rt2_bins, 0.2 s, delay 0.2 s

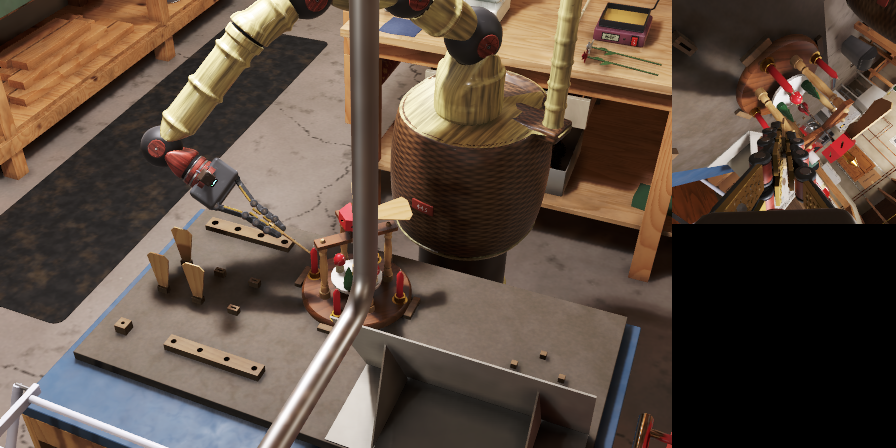R 618 -70 185, -28 80 -52, -83 7 56, 2. Base. Camera 1538 907 1245, -59 -52 -62, -65 76 -3

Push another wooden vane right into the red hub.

0 116 130 133 148 143 114 255 128 128 128
